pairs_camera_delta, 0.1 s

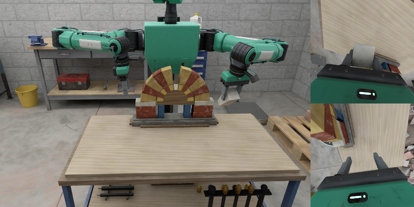R -136 -65 1077, 9 90 43, 4 43 -90, 70. L 331 -31 1015, -5 79 61, -97 11 -23, 52. Base. Camera 661, 0 -90 -43

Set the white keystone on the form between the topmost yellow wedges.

R: position x=-47 y=+41 z=-5 rotation rx=-0.2 ry=-1.7 rz=+3.5 | L: position x=-34 y=-27 z=-6 rotation rx=-7.4 ry=+16.6 rz=+7.1 grip=-10 | base forward=+0 left=+0 turn_left=+0.0
